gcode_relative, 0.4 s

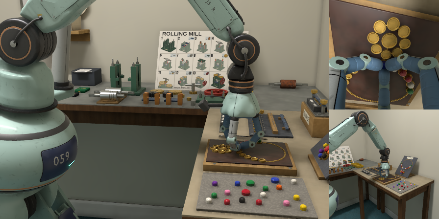R 487 140 20, 0 0 -100, 11 99 0, 6, tips 0 -11 132, 9 6 132, -9 5 132. Camera 682 -789 367, -38 89 -25, 92 39 -1

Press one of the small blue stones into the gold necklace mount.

G91 G1 X0.1 Y0.0 Z5.8 A0.0 B0.0 C0.0 S4.5
M100 (thumb) 0.0 -14.4 10.1
M100 (index) 18.0 11.6 16.6
M100 (middle) -17.5 10.6 15.5
